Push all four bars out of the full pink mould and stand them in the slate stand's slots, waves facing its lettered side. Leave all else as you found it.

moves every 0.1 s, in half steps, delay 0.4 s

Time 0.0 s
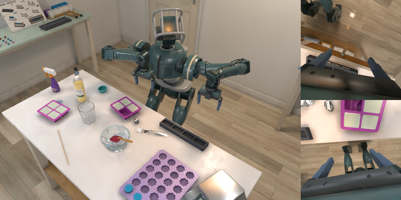C541 R490748577500600499414500552110e431710619 L586750533500600499586500448110e641714581

hold
R490490502495502504500e496484512
R473476502489508511496e492460531
R455460504480514516500e487448545
R442448505474516521500e487444556
R436442505471518524500e489444562
R434438506471520526495e494440569
R434438506471520526500e498444569
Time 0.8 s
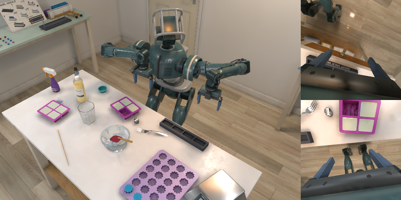C541 R486744577495600494417499555106e430706622 L586750533500600499586500448110e641714581

R434438506471518526500e500454566
R441444508474516523500e500466556
R451452506479514519500e499476543
R467470504485510512500
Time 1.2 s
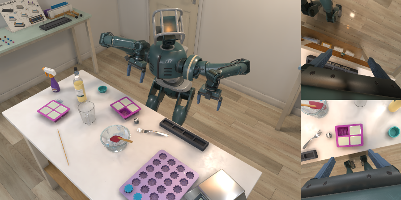C541 R472732578475594475425498567101e427694635 L586750533500600499586500448110e641714581

R485488501
hold
hold
hold
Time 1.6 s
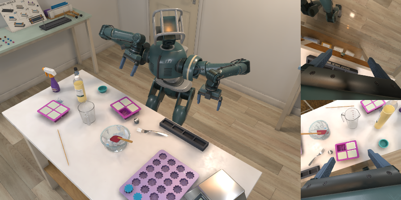C541 R461720580458583463433500575101e427686647 L586750533500600499586500448110e641714581

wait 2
R500496500 L500496500
R500486500e502486499 L500486500e500486500
R500472500e502470499 L500472500e500472500
R500460500e501460497 L500460500e500460500
R500452500e502456499 L500452500e498454501
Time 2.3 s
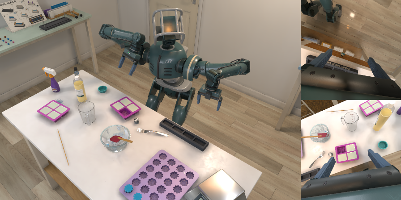C541 R460720580457582462434500575101e427686648 L586750533500600499586500448110e641714581

R500450500e502456499 L500448500e498452501
R501454502e502456499 L500454500e500456500
R500458500e500458500 L500460500e500458500
R500460500e500458500 L500460500e500458500
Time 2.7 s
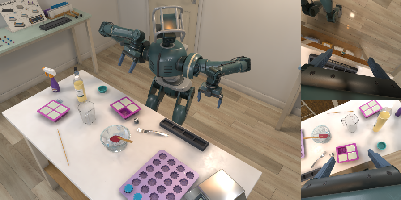C541 R460714580457582462434500575101e427681648 L586745533500600499586500448110e640709581

R500460500e500458500 L500458500e500458500
R500460500e500458500 L500458500e500460500
R500458500e502458499 L500458500e500458500
R500458500e500458500 L500460500e500460500
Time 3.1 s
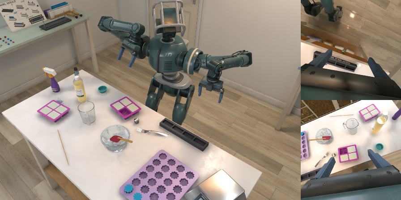C541 R460704580457582462434500575101e427671648 L586734533500600499586500448110e640699581

R500458500e500458500 L500460500e500458500
R500460500e499458498 L500460500e500458500
R500462500e499458498 L500460500e500460500
R500468500e497460499 L500468500e501464497
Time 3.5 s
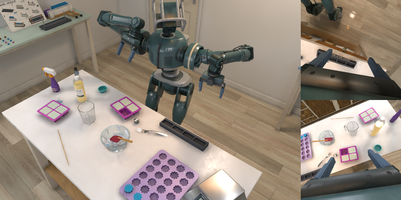C541 R460695580457582462434500575101e427662648 L586725533500600499586500448110e640690581

R500480500e497470499 L500480500e502476499
R500492500
hold
hold
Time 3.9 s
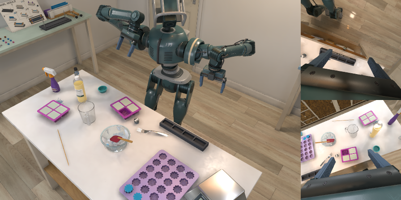C541 R460686580457582462434500575101e427653648 L586716533500600499586500448110e640681581

hold
R500498500
hold
L500504496
